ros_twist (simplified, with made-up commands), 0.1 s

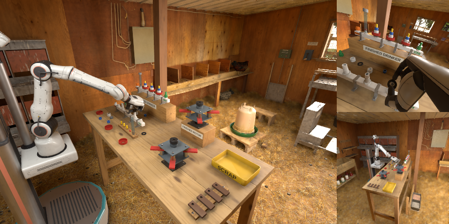R 635 -94 968, 9 37 -92, 99 2 11, 14, tips 25 41 155, 25 89 156, 9 63 89, -14 60 80, -31 59 73. Base. Camera 76 -1236 1522, 56 72 -41, 79 -61 0

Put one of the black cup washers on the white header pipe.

twist: {linear: {x: 0.001, y: -0.007, z: -0.012}, angular: {x: -0.07, y: 0.28, z: 0.01}}
gripper: {position: 0.000}
thumb: {thumb_x: 0.000, thumb_y: 0.000, thumb_z: 0.000}
index: {index_x: 0.000, index_y: 0.000, index_z: 0.000}
middle: {middle_x: 0.000, middle_y: 0.000, middle_z: 0.000}
ring: {ring_x: 0.000, ring_y: 0.000, ring_z: 0.000}
little: {little_x: 0.000, little_y: 0.000, little_z: 0.000}
cmd_vel: {linear: {x: 0.000, y: 0.000}, angular: {z: 0.00}}
